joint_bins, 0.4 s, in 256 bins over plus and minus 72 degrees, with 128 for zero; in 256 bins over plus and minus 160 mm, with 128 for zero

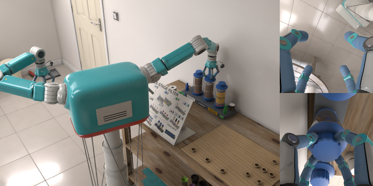R joints 33 117 -82 69 -44 62 63, 177 -790 229, 0 0 -100, 40 92 0, 41, tips 0 -27 123, 27 0 122, 0 28 122, -27 0 123. L joints 76 79 -53 125 -73 98 -31, 355 294 347, 0 0 -100, -9 -100 0, 80, tips 0 46 123, 47 0 123, 0 -47 123, -46 0 123. Torso joints 581. Base. Camera -1408 338 1259, 80 -30 -52, -38 -92 -5

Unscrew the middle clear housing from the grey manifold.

147 129 113 129 122 129 69 54 128 121 131 138 128 134 128 138 134 117 128 134 128 128 128 128 128 128 128 161 128 128 128 128 128 128 128 128 128 128 128 128 128 128 128 128
